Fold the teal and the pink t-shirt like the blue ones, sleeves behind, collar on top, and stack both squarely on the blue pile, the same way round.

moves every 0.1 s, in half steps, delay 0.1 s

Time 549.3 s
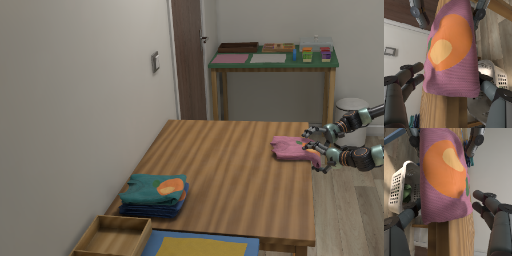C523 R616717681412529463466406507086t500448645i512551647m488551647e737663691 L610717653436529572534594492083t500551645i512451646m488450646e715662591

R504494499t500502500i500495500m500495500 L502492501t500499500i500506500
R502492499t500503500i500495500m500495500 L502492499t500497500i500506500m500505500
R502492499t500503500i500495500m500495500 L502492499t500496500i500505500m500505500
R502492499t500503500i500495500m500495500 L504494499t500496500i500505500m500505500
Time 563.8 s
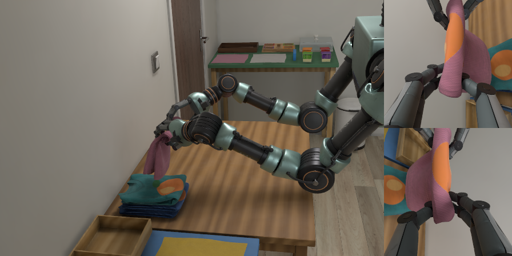C523 R474645597416538462456411510006t500483646i512506647m488507647e597652604 L468645569440538571545589490004t500513646i512492647m488492647e576651511

hold
hold
hold
hold
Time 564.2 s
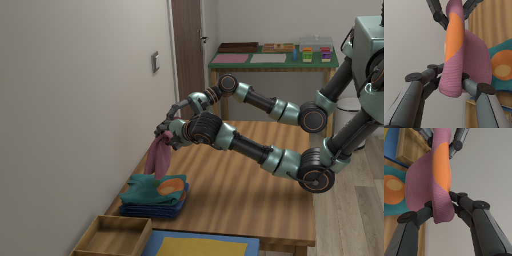C523 R474645597415538462456411510006t500483646i512506647m488507647e597652604 L468645570440538571545589490004t500513646i512492647m488492647e576651511

hold
hold
hold
hold
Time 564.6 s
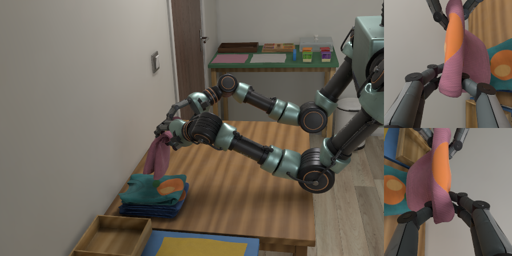C523 R474645597415538462456411510006t500483646i512506647m488507647e597652604 L468645570440538571545589490004t500513646i512492647m488492647e576651511

hold
R496498501 L496498501
R489498501502502501500 L489498501499498502500
R480496502501502502500 L480496502
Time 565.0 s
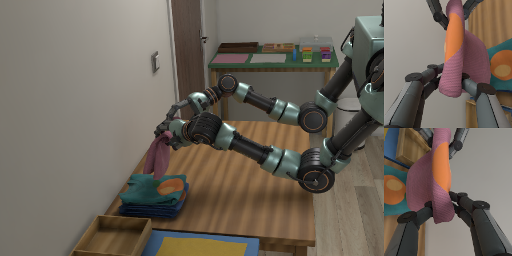C523 R473645598415538462456411510006t500483646i512506647m488507647e596651604 L467645570440538571545589490004t500513646i512492647m488492647e575651511

R474496503501502502500 L474496505499498504500
R469496505503504503500 L469496505499496504500
R469498505503504503500 L469498505499496504500
R467496505503504503500 L467496505499496504500
